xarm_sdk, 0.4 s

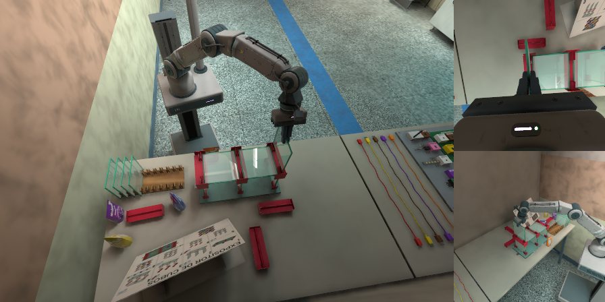R 720 276 1193, 36 -8 -93, -21 -98 0, 4. Base. Camera 1059 -78 1825, -50 17 -85, 35 94 -1
arm.set_servo_cartesian([720.2, 275.6, 1193.1, 179.8, -21.9, -12.2])
arm.set_gripper_position(27)
base.move(0.0, 0.0, 0.0)

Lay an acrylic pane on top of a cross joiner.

arm.set_servo_cartesian([719.4, 275.0, 1191.6, 179.9, -22.0, -12.2])
arm.set_gripper_position(0)
base.move(0.1, 0.0, 0.0)
